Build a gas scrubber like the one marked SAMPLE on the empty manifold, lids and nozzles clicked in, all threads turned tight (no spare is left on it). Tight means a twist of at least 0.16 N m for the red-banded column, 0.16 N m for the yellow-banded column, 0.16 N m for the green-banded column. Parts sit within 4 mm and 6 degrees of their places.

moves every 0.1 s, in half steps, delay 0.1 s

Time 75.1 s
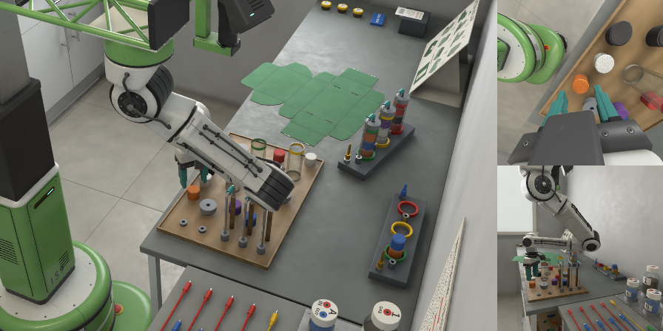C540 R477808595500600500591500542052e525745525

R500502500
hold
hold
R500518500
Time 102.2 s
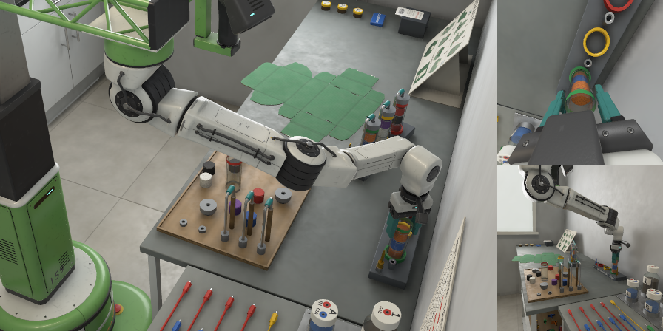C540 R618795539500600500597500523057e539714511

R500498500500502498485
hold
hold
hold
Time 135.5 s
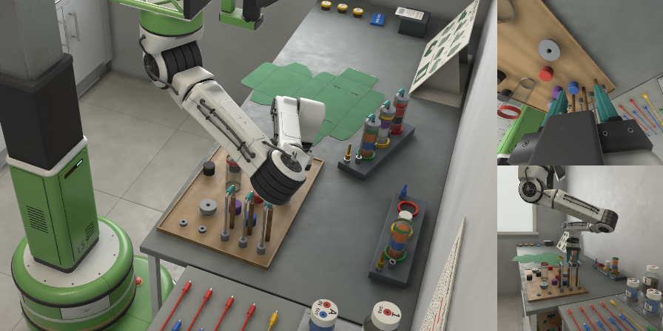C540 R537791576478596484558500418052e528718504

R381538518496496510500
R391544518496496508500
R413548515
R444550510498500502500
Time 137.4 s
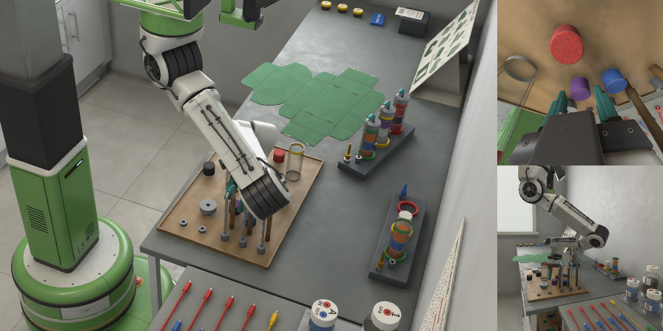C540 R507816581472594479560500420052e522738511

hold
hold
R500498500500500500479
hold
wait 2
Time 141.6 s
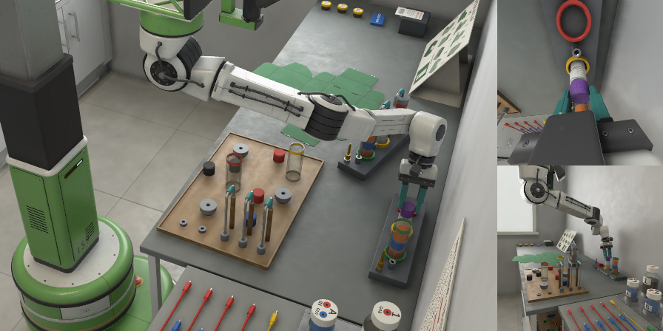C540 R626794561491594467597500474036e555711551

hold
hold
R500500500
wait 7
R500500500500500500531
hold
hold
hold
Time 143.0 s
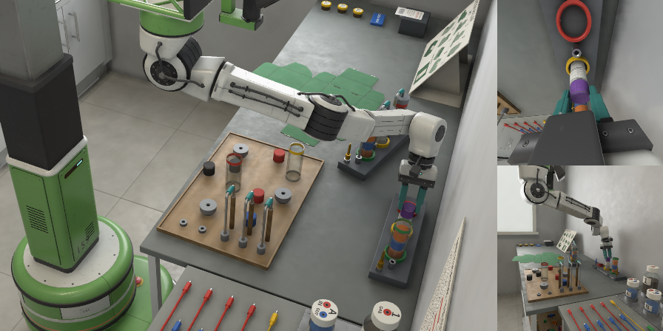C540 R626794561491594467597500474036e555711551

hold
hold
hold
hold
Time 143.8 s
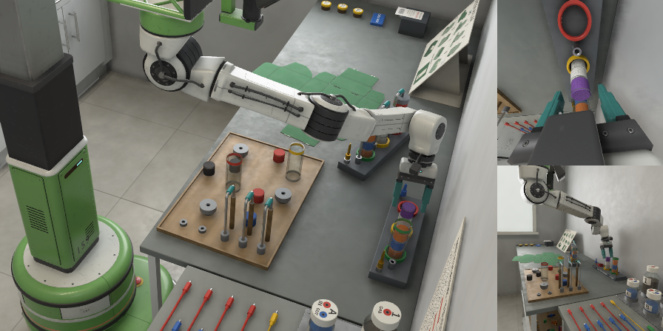C540 R626791562492594467597500475067e555710550

R444444546506482498500e488462426
R424448562508472498500e484460425
R412452573510464500500e482466435
R403460579514456500500e484476447
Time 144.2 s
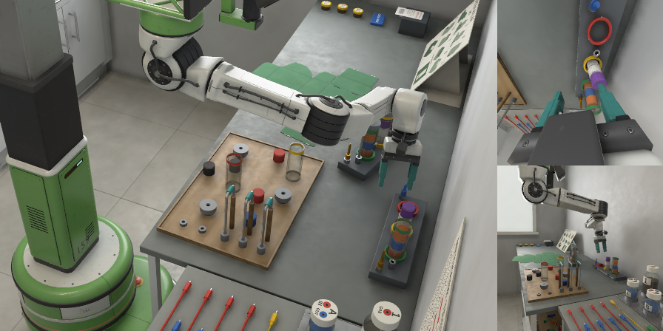C540 R613780572498596471600499490067e553703536

R401464583516452503500e483484457
R399472585516450505500e489492474
R397482587516448507500e493498484
R395494587516446507500e496506494
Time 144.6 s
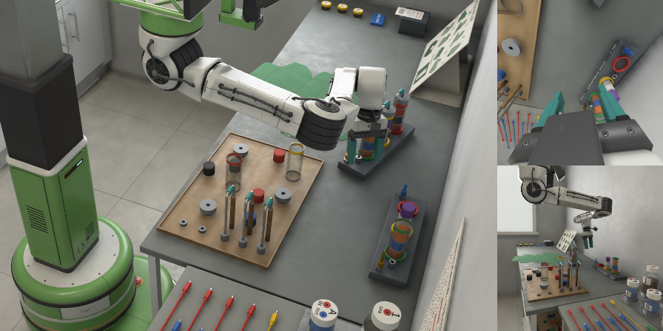C540 R593773589505598481597500525067e550699526

R395502589516446509500e500516504
R395512589516450511500e505522518
R395518587514454510500e509524528
R399530579510460508500e511532538
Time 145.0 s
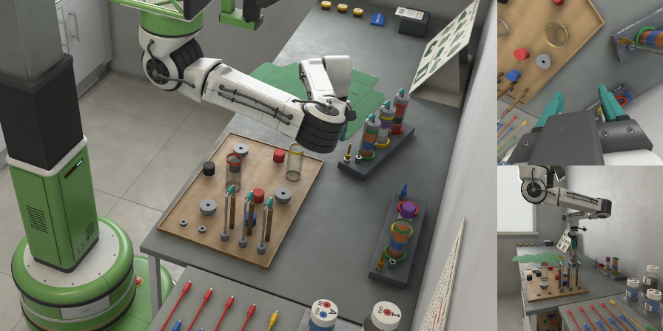C540 R571774608504600494581500559067e550701527

R410540573508466506500e511540544
R434548552506478506500e505542536
R461548531504488504500e499538524
R482538513e498526512
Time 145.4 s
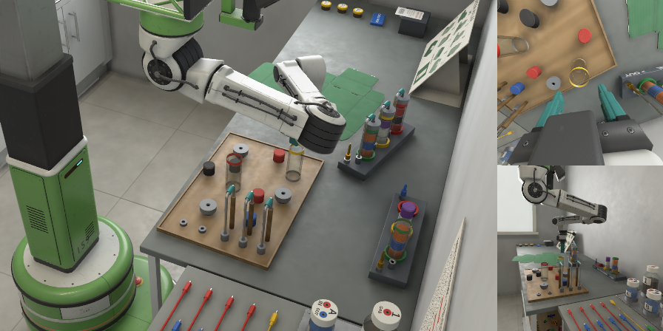C540 R554783621500600499567500575067e552709536

R494524506
R500512500
R500506500
hold
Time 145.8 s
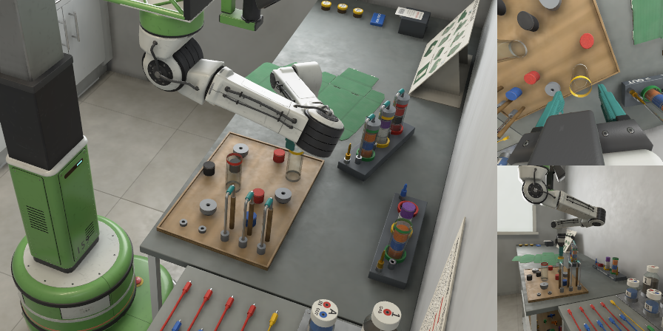C540 R553788622500600500566500575067e552713537

R500500500
hold
R500500500
R500502500
R500514502
R498528504
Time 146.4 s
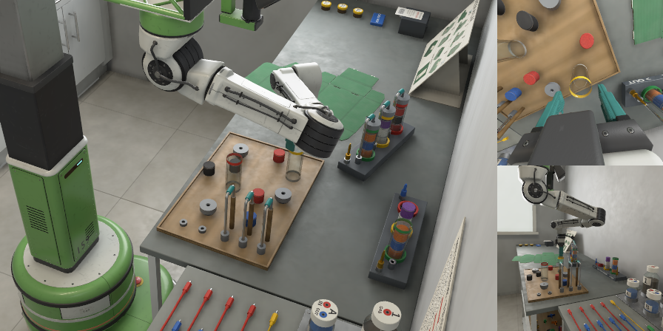C540 R553788622500600500566500575067e551713537

R498540504
R500544500
R500542498
R500534500
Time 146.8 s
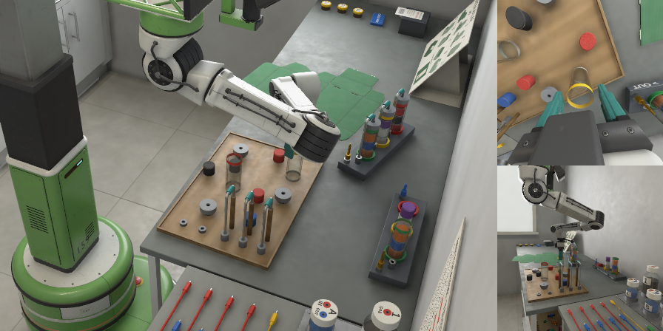C540 R553797622500600500566500575067e550718539

R498520500
R500506500
hold
hold
R500500500500500500475
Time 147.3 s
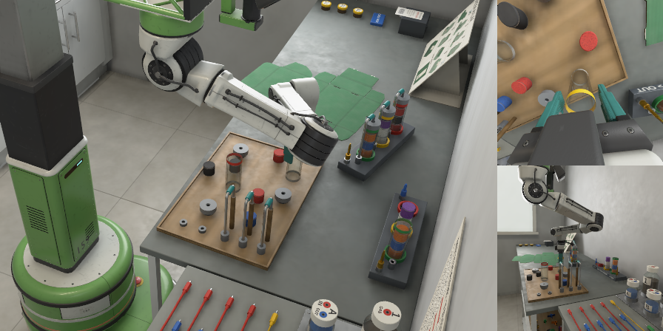C540 R553801622500600500566500575067e549720539

hold
hold
hold
hold
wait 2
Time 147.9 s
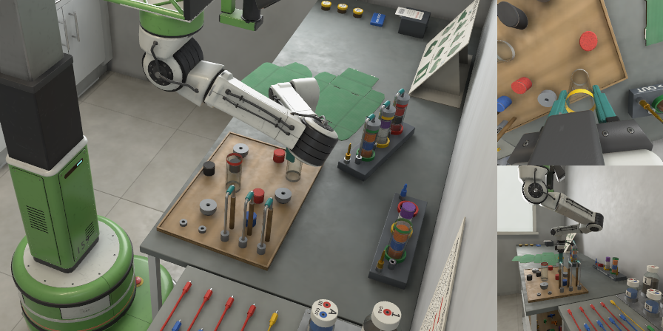C540 R553801622500600500566500575047e549720539

hold
R500496500
R504478496
R512458490500502500500
R535444471500506500500e503458468
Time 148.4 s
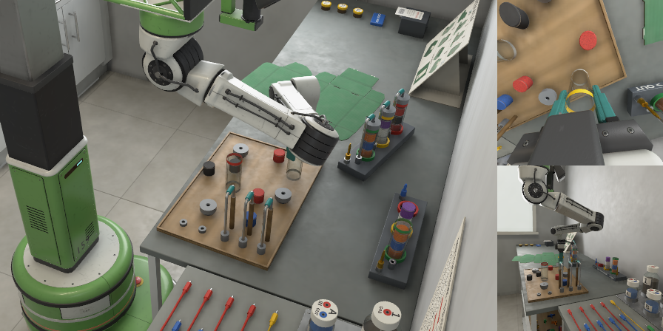C540 R554798622500600500566500575047e550720539

R560438450500512500500e499446454
R580440433500518500500
R588444427500522500500
R593448423500526500500
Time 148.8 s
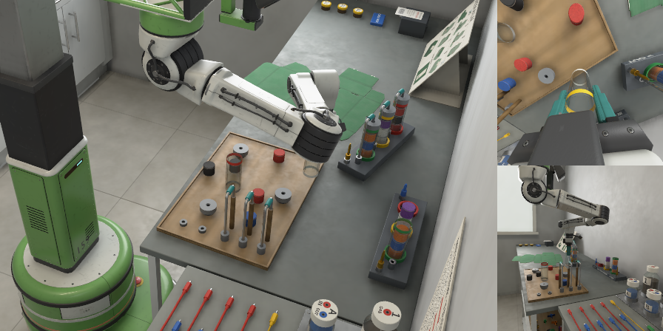C540 R567786611500600500573500568047e549710530

R595450421500530500500e487460460
R597452421500530500500e489458466
R597452421498530500500
R595452421498530500500
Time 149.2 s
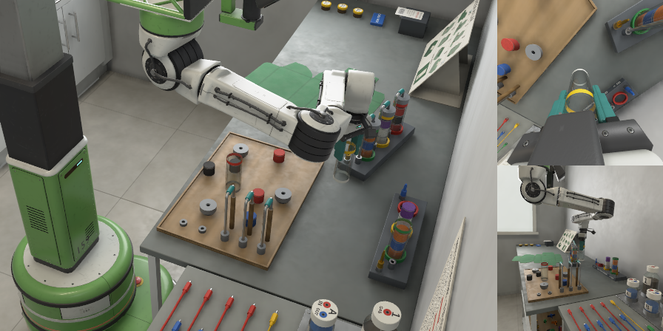C540 R587775594500600500586500551047e546702521

R595452421500530500500
R597452421500530498500e500474496
R595454421500528498500e506472504
R595462423498526498500e513476516
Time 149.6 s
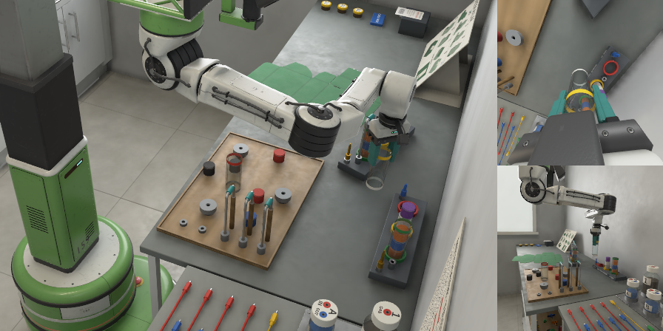C540 R607765577500600500595500531047e546696518

R590474427498522500500e515486527
R572494442500516500500e513500526
R549516458500510498500e509510520
R525530479e508514514
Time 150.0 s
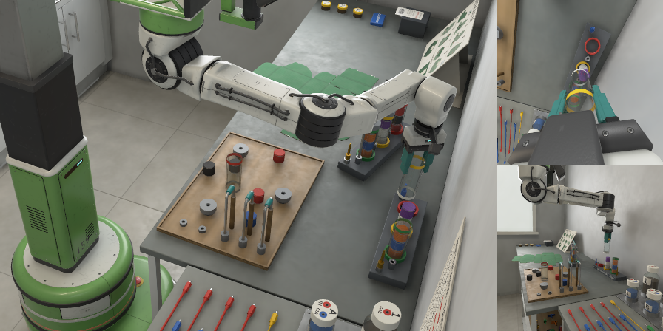C540 R624762563500600501599500517047e549693523

R508520494e506508508
R500510500e498508500
R498508500e500508500
hold
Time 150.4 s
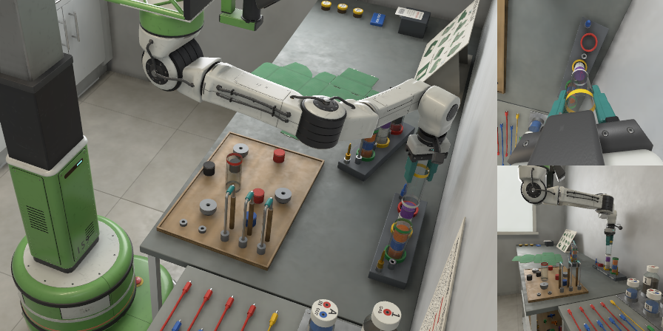C540 R627766562500600500599500516047e549696525

hold
hold
R500514500
R500530498
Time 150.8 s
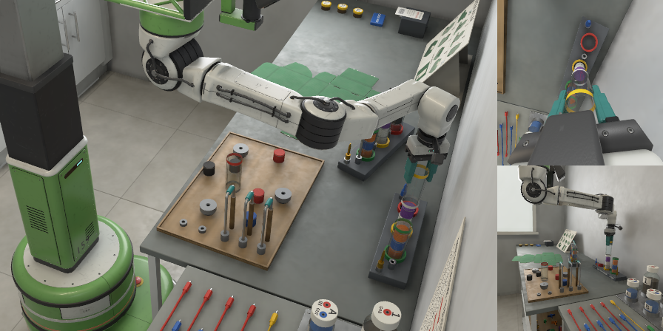C540 R627767562500600500599500516047e549696525

R498542500
R498542500
R500544500
R500544500
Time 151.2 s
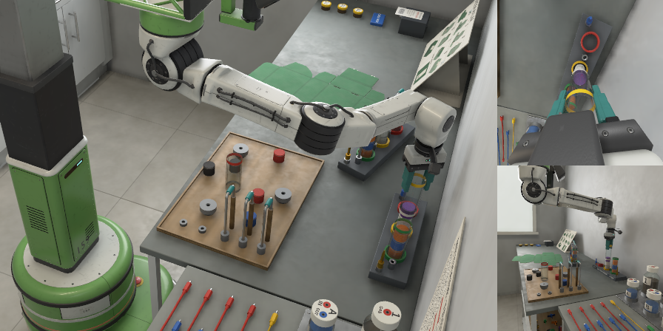C540 R626775561500600500599500516047e549701526

R500544502e504520512
R500542502e500518510
R500542500500502500500e498522510
R500542498e498520510
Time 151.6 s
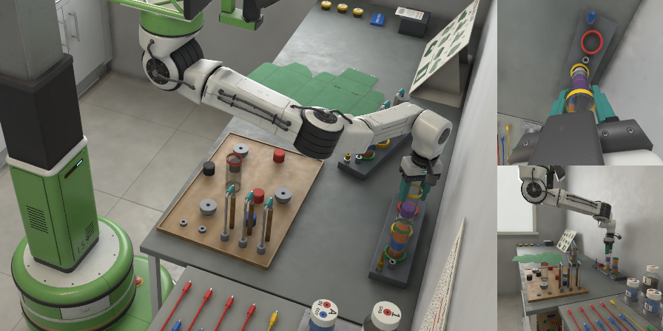C540 R627785562500600500599500516047e549705528

R498536500
R500526500
R500520500
R500518500
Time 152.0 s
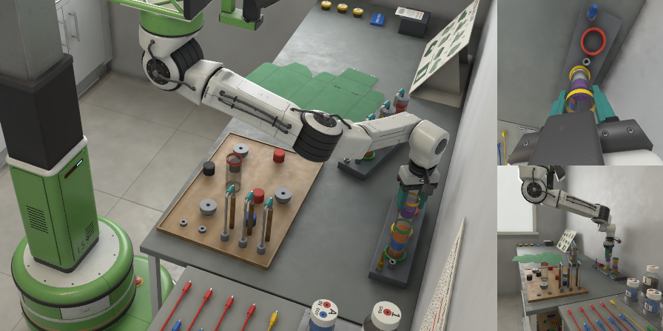C540 R627792561500600500599500515047e550709530

hold
hold
R500504500500532500500
R500504500500568500500
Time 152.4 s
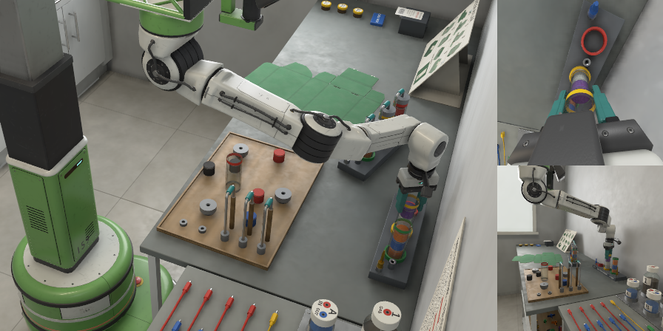C540 R626793561500600500599500513047e549711531

R500504500500598500500e496508500
R500504500500612500500
R500504500500618500500e498508502
R500504500500620500500
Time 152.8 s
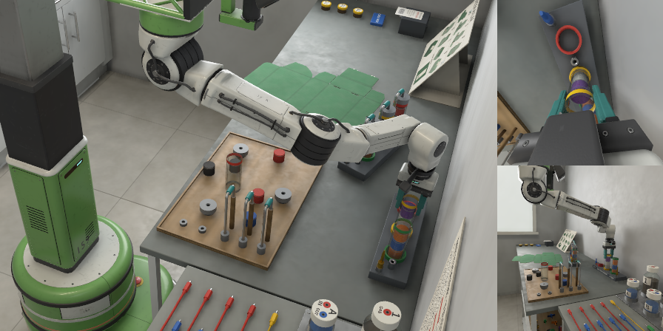C540 R626794561500600500584500446047e549712531

R500504500500622500500
R502504500500622500500e496510502
R502504500500620500500
R502504500500620500500
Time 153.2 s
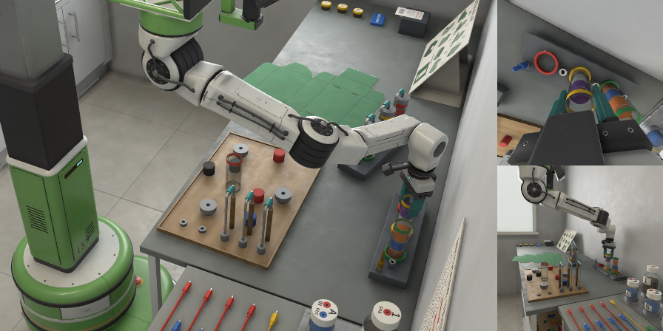C540 R626794561500600500513500401047e548715531

R502504500500620500500e496514504
R500504500500620500500
R500504500500622500500e498512504
R500504500502614500500
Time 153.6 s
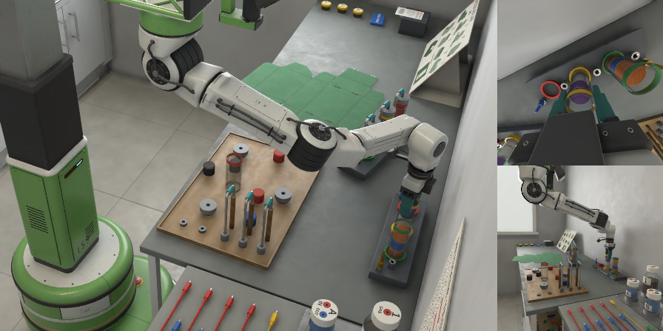C540 R626794562500600500433500426047e548717531

R502504500502572500500
R502502500500528500500
hold
hold
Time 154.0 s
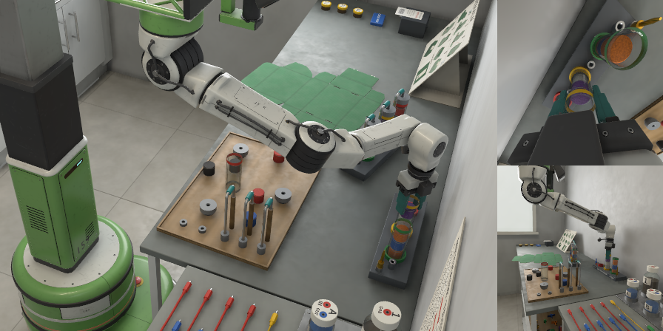C540 R626794562500600500408500460047e547719532

R500500500
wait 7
R500498500500500500510
R500500500
hold
hold
hold
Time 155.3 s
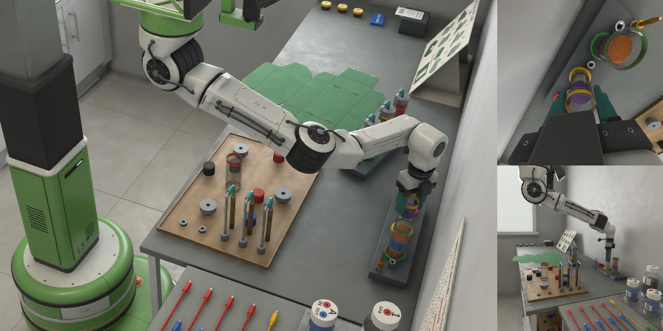C540 R626794561500600500408500460055e547719532

R500500500500472500500
R500502500500426500500
R500502500500396500500e504488498
R500500500500386500500
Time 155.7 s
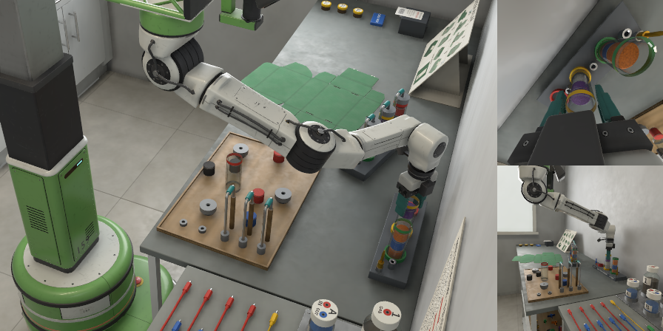C540 R627794562500600500420500439057e547719532

R500498500500384500500e502482496
R500498500500384500500
R498500500500384500500
R500500500500384500500e502488498
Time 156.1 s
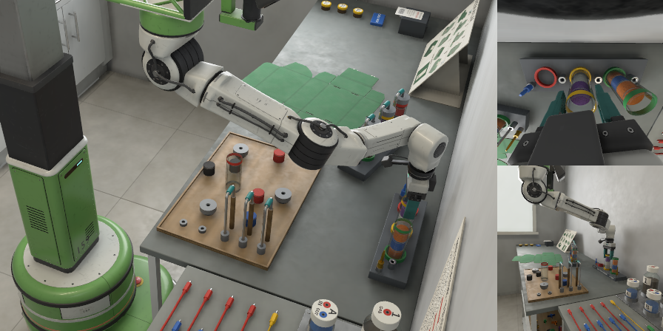C540 R627794562500600500491500400057e548716532

R500498498500384500500
R500498500500384500500
R498500500500384500500e502488498
R500500500500384500500
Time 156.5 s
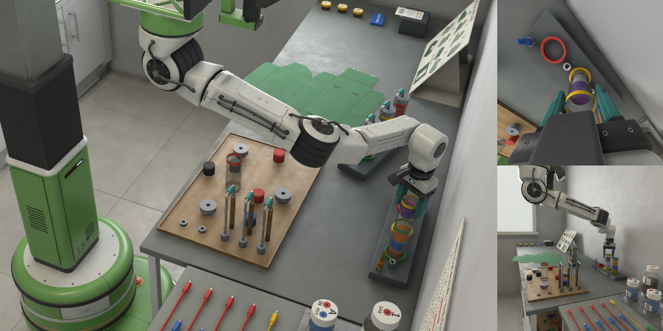C540 R626794561500600500569500427057e549714531

R500498500500386500500
R500500500500386500500e502490500
R500498500500414498500
R500498500500458500500
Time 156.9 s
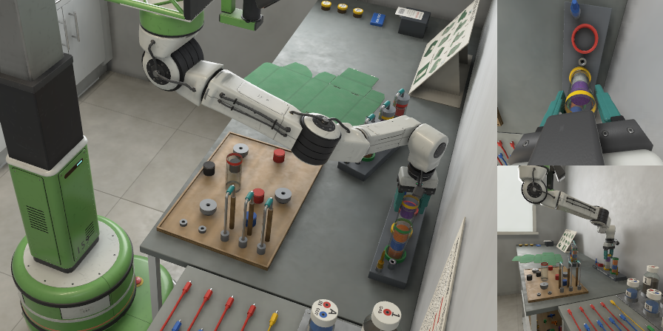C540 R626794561500600500600500502057e549712531

hold
hold
R500500500500500500485
hold
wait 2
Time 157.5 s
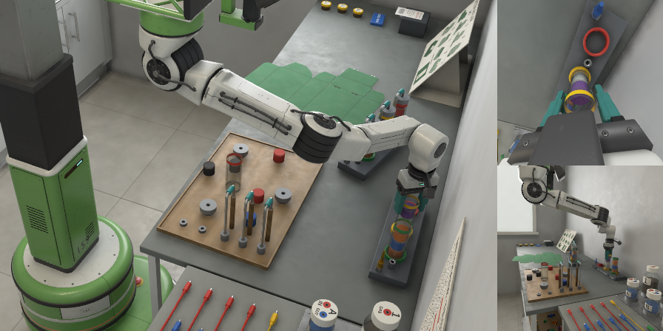C540 R627794561500600500598500521057e550711532

hold
hold
hold
R500498500500532498500
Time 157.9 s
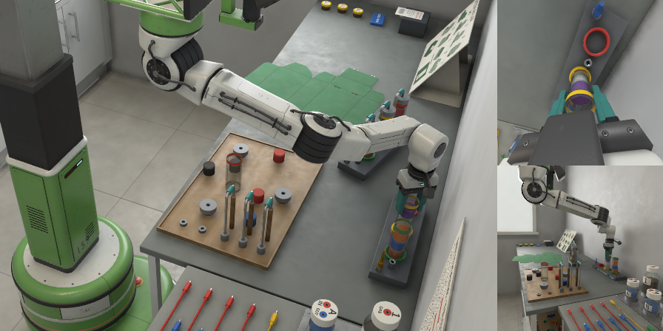C540 R626794561500600500598500521047e550711532

R500498500500578498500e498504496
R500498500500610500500
R500498502500618500500e496508500
R500498502500620500500
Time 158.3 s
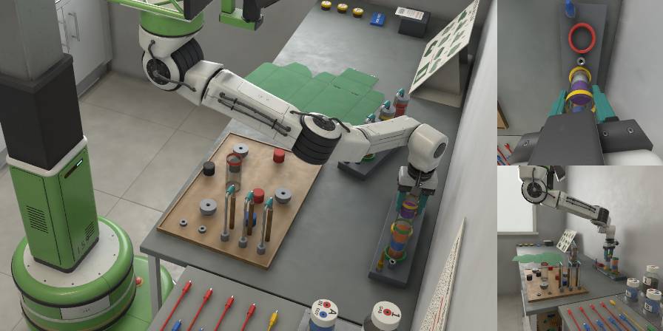C540 R626794561500600500597500474046e549713531

R500498500500620500500e498508500
R502498500500622500500
R502498500500622500500e498508502
R502498500500620500500
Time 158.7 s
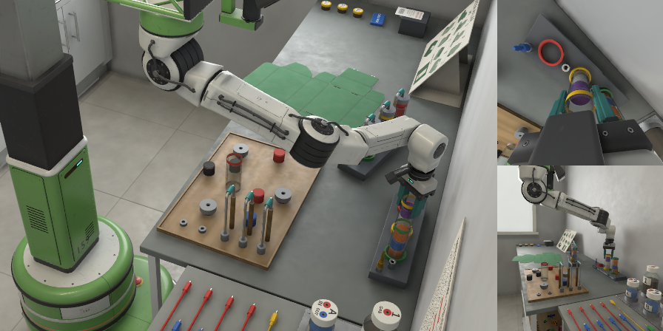C540 R626795561500600500542500409046e548715531

R500498500500620500500e498510502
R500498500500622500500
R502498500500622500500e498510504
R502498500500620500500
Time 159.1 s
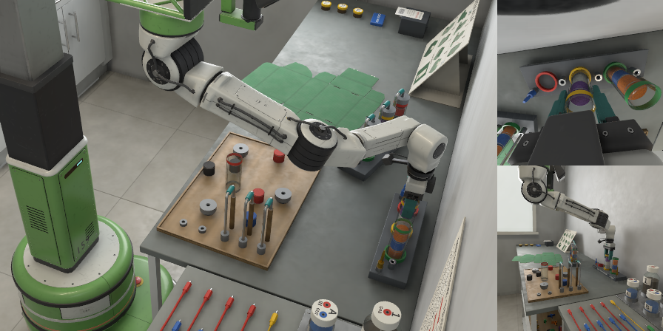C540 R626795562500600500457500410046e547717531

R500498500500620500500
R500498500500590500500e498508502
R500498500500544500500
hold
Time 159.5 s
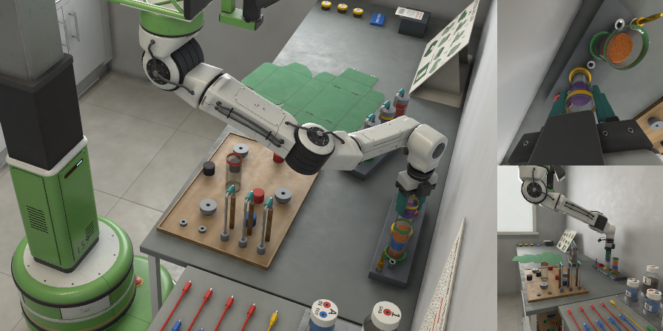C540 R626795562500600500405500468046e547720532

hold
R500498500500500500510
hold
hold
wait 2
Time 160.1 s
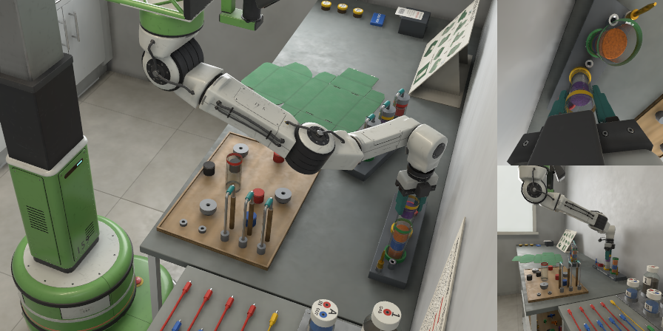C540 R626795562500600500404500473046e547720532

hold
hold
R500500500500468500500
R500500500500422500500
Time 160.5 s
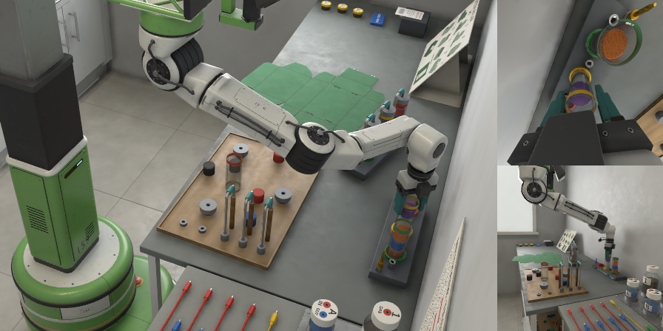C540 R626795561500600500404500473056e547720532

R500500500500390500500e506484498
R498500500500380500500
R498498500500380500500
R498498500500380500500e504486496
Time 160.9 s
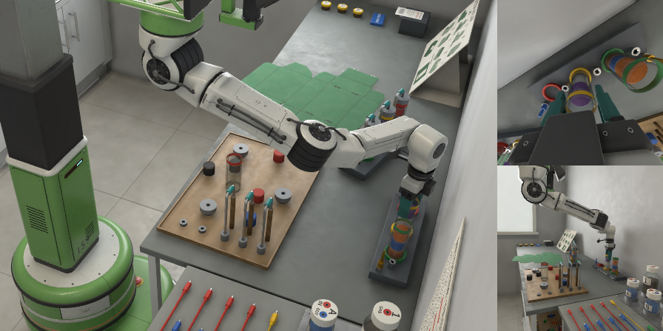C540 R627795561501600500444501417056e548718532

R500498500500380500500
R500500500500380500500
R500500500500380500500e504486500
R500498500500378500500
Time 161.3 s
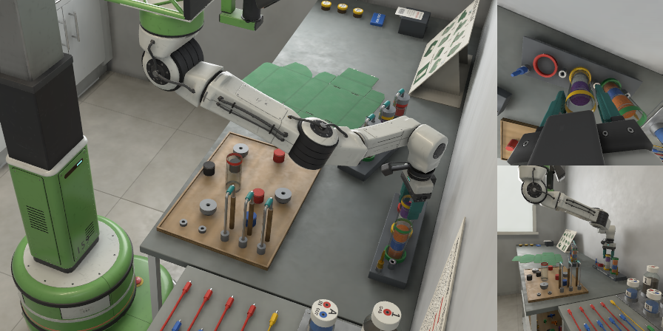C540 R626795561500600501527500404056e548716531

R500498500500378500500
R500500502500380500500e500490500
R500498500500380498500
R500498500500380498500e504488498
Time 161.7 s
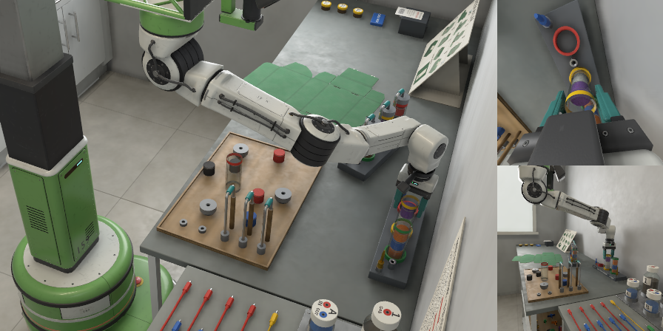C540 R626795562500600501591500459056e549713531

R500500498500410500500
R500500500500456500500
hold
hold
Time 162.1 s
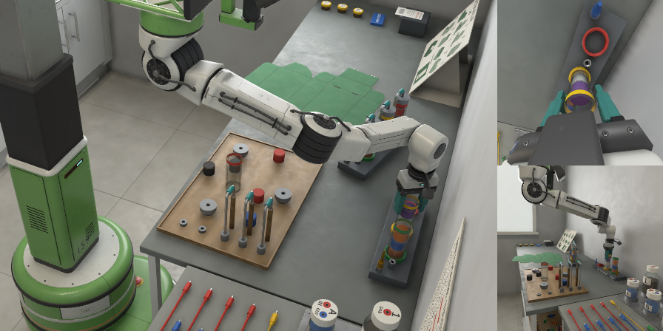C540 R627795561500600501598500521056e549712531

R500498500500502500485
hold
hold
hold
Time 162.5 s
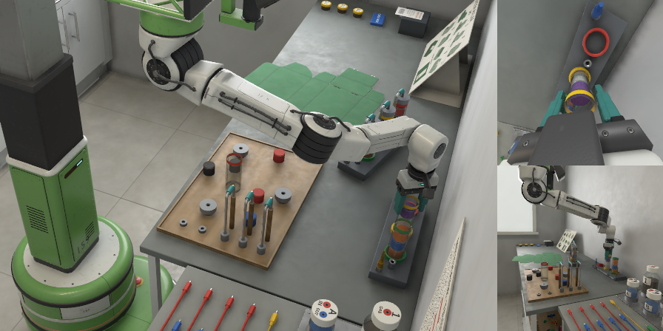C540 R627795562500600501598500521056e549712531

hold
hold
hold
R500500500500530500500
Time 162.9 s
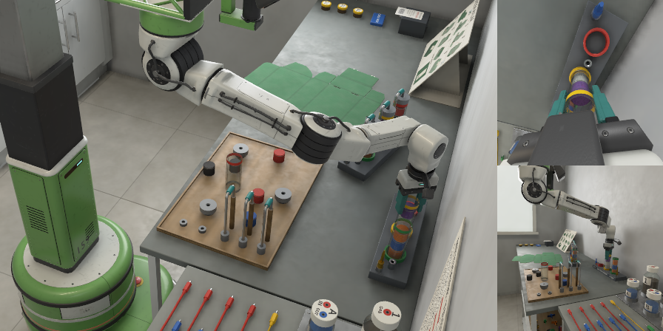C540 R626795562500600501598500521046e549712531

R500500500500578500500e498504500
R500500500500610500500
R500500500500620500500e498506500
R500500500500620500500
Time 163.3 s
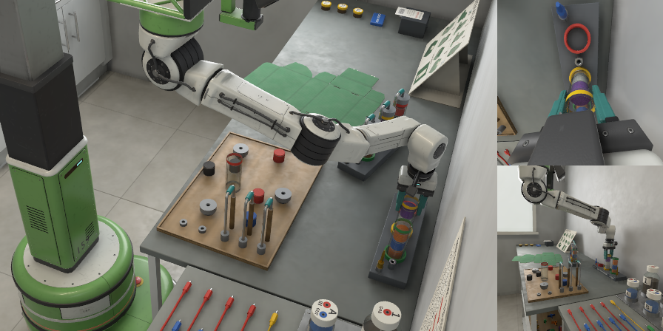C540 R626795562500600501593500464046e549713531

R500500500500620500500
R500500500500620502500e496508502
R500500500500620502500
R500500500500620502500
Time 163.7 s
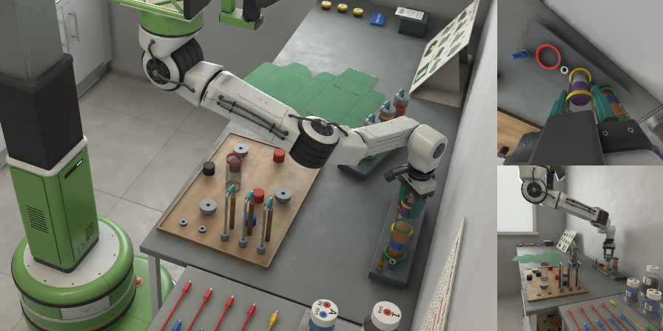C540 R626795561501600500532500405046e548715531

R500500500500622502500e496508504
R500500500502622502500
R500500500502620502500
R500500500502620500500e498512502
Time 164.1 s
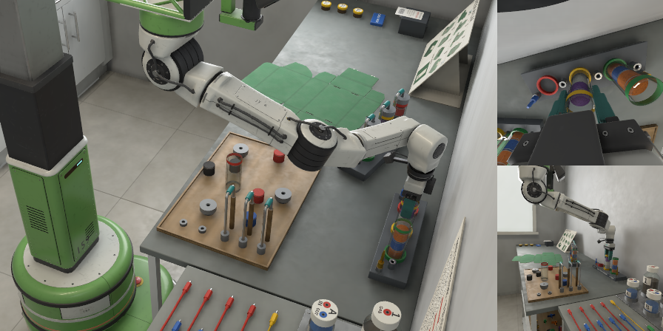C540 R626795561500600500448500415046e548717532

R500500502502620500500
R500500502502592500500
R500500502502544500500
hold
